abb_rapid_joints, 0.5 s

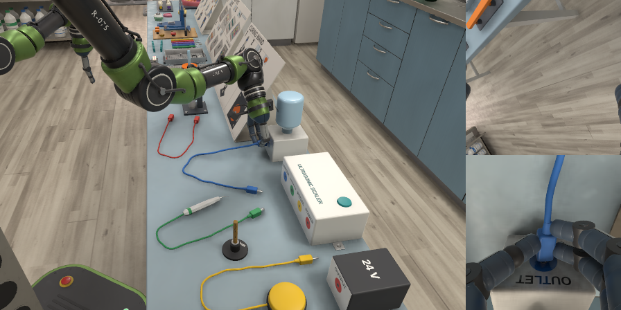R joints 16 23 64 -38 -100 -61, 554 -432 54, 9 -9 -99, 70 72 0, 8, tips 0 -10 142, 12 14 145, -12 15 146. L joints 2 19 86 -3 -111 -4, 648 246 150, 56 3 -83, -83 5 -56, 126, tips 0 75 145, 12 -74 147, -12 -74 147. Torso joints 663. Base. Camera -316 -743 664, 74 34 -58, 43 -90 1
T_ROB_R: MoveAbsJ [15.8,22.8,64.0,-38.1,-100.2,-61.2], vmax, fine, tool0;
T_ROB_R: g_MoveTo 7.7;
T_ROB_R: Set_thumb [0.0,-10.4,142.0];
T_ROB_R: Set_index [11.5,14.0,145.3];
T_ROB_R: Set_middle [-11.5,14.7,145.7];
T_ROB_L: MoveAbsJ [1.8,19.3,85.8,-3.3,-110.9,-4.1], vmax, fine, tool0;
T_ROB_L: g_MoveTo 126.1;
T_ROB_L: Set_thumb [0.0,75.2,145.4];
T_ROB_L: Set_index [11.5,-74.1,146.5];
T_ROB_L: Set_middle [-11.5,-74.1,146.5];
Set_torso [662.8];
Set_base [0.0,0.0,0.0];

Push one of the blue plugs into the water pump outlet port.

T_ROB_R: MoveAbsJ [16.2,23.9,62.5,-38.4,-99.5,-60.7], vmax, fine, tool0;
T_ROB_R: g_MoveTo 0.0;
T_ROB_R: Set_thumb [0.0,10.0,131.6];
T_ROB_R: Set_index [11.5,-5.8,136.5];
T_ROB_R: Set_middle [-11.5,-5.7,136.6];
T_ROB_L: MoveAbsJ [1.7,19.4,85.5,-3.3,-110.8,-4.0], vmax, fine, tool0;
Set_base [-0.1,0.1,0.0];
